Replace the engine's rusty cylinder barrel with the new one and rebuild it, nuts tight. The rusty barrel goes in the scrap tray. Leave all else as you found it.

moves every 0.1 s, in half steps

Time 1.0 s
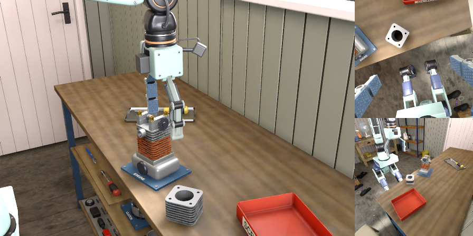C524 R487594448500600500536500407138e404515423

hold
hold
R500496500
R500488500e500488500
R500476500e500474500
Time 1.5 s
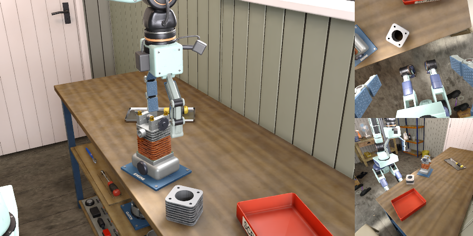C524 R487592448500600500536500407138e404514423

R500466500e500462500
R500458500e500458500
R500448500e500456500
R500448500e500458500
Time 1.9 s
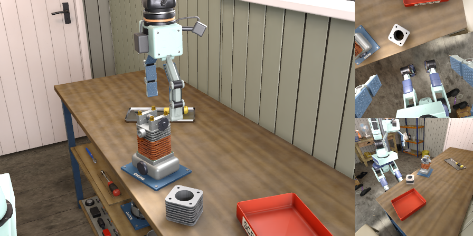C524 R487581448500600500536500407138e404506423

R500454500e500458500
R500458500e500458500
R500460500e500458500
R500458500e500458500
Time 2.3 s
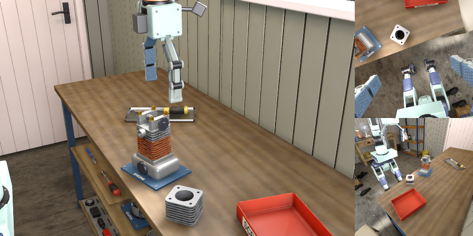C524 R487572448500600500536500407138e403496423

R500458500e500458500
R500458500e500458500
R500460500e500458500
R500460500e500458500
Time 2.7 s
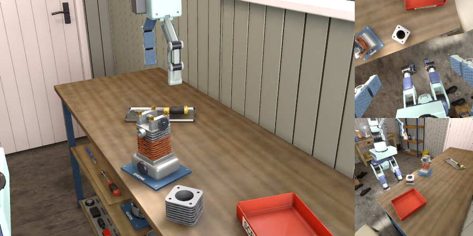C524 R487563448500600500536500407138e403487423

R500460500e500458500
R500458500e500458500
R500460500e500460500
R500460500e500460500
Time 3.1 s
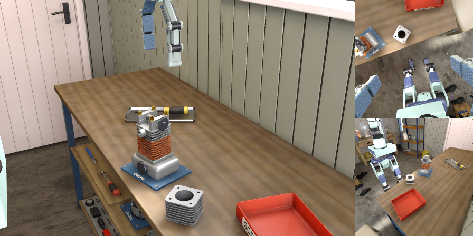C524 R487554448500600500536500407138e403478423

R500464500e500460500
R500472500e501460501
R500482500e503472500
hold
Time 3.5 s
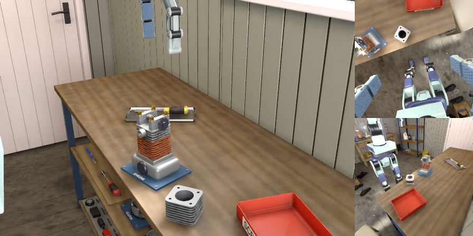C524 R487549448500600500536500407138e404470423

hold
hold
hold
hold
B502501500
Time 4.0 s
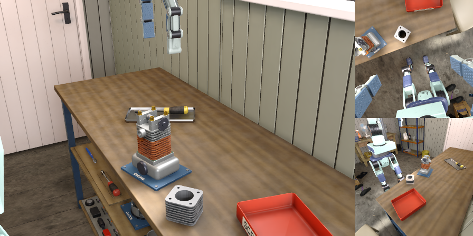C524 R487549448500600500536500407138e404470423

B511505500
B525511500
B538516500
B543519500
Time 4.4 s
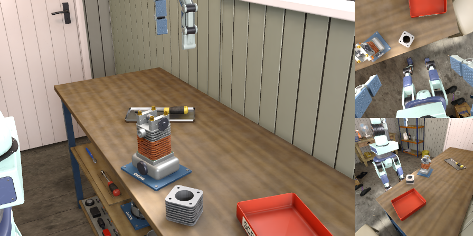C524 R496549457500600500536500407138e411470430

B540517500
B529512500
B513506500
hold
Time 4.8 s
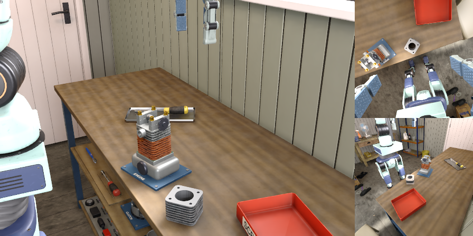C524 R505549466500600499536500407138e421470440

hold
hold
hold
hold
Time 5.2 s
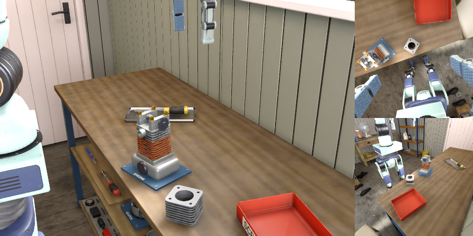C524 R504549465500600500536500407138e420470440

hold
R496506507500506500500
R490514516500514500490
R481526531500524500500
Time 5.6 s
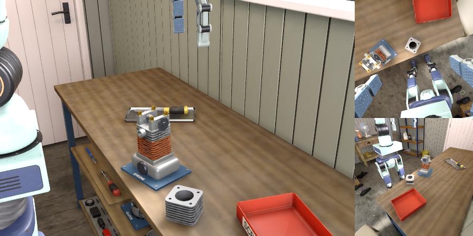C524 R503551467500600500529500404133e420470440

R472538546500536500481
R464550560500546500500
R460556567500554500488
R457560570500558500500
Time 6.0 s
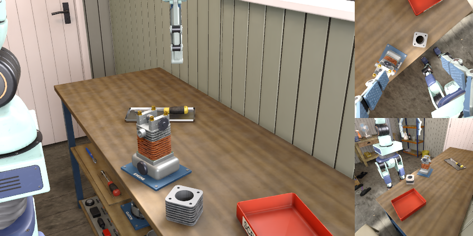C524 R495562480500600499493499400107e419470442

R459560571500558500485
R457560573503558500500
R456560571503558500485
R456560571501560501500
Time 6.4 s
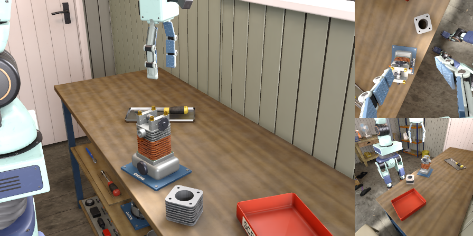C524 R485576496500600499451499413087e421471446

R459560571500558500485
R459560571500558500500
R456560571503558500485
R457558570503558500500
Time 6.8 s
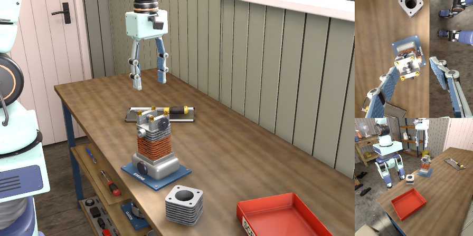C524 R476589512500600500418500442066e427473453

R459558569500558500488
R463552561500552500500
R470544551501542499496
R478530534503530500500
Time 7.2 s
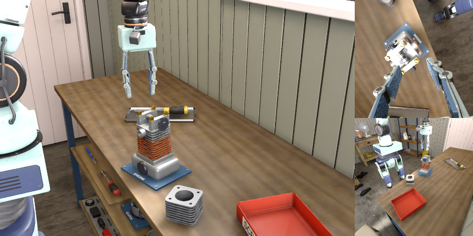C524 R468600524500600499403500474056e431477464

R488516521503518500500
R494508509
R497502503500502500500
hold
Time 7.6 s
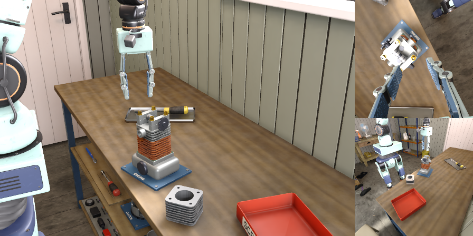C524 R467601526500600500402500480056e431478466

hold
R501504499500500500494
R501512499500500500476
R501522499
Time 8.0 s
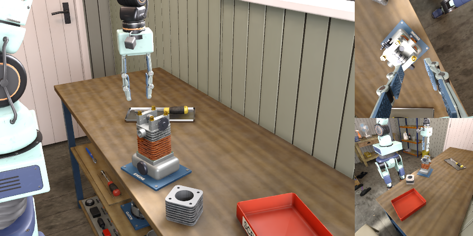C524 R467603526500600500402500480041e432479467

R501530496500500500474
R501536496
R500538497
R501534499
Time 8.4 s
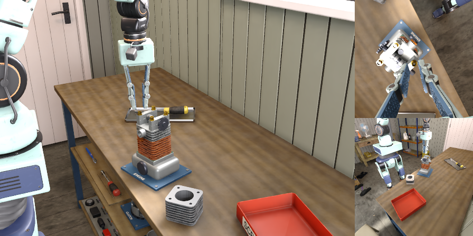C524 R467611525500600500402500480021e434481470

R501528499
R500518500
R500510500
hold
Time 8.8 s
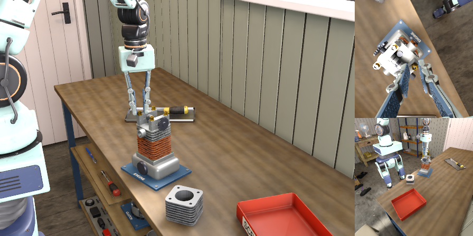C524 R468614525500600500402500480021e436482472

R500500500
R500500500501500499479
hold
hold
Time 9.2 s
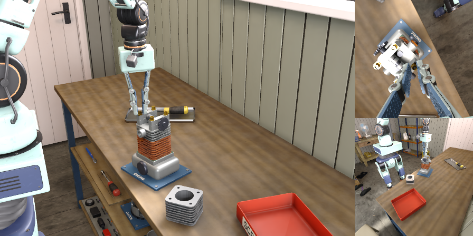C524 R467614525500600500402500480010e436482472

hold
hold
hold
R501498501500492500500
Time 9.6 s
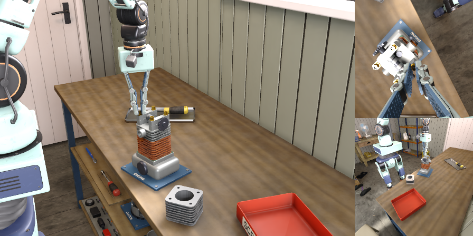C524 R467614525500600500402500479009e436482472

R501498501500454500500
R501498501500412500500e525504483
R501498501501394501500
R501498501501390501500
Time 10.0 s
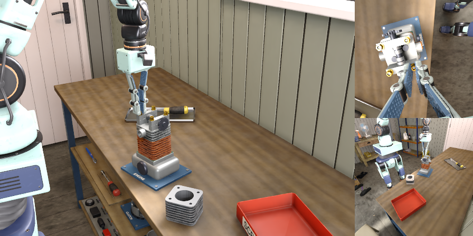C524 R467614525500600500434500425009e440483469

R501498501501390501500
R501498501500390500500
R501498501500390500500
R500498500501392501500e531508477
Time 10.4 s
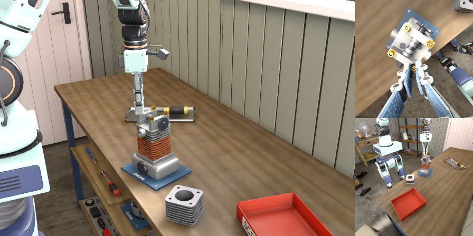C524 R467614525500600499510499401009e445484466

R500498500501392501500
R500498500501390501500
R500498500503390500500
R500498500503390500500e535514475
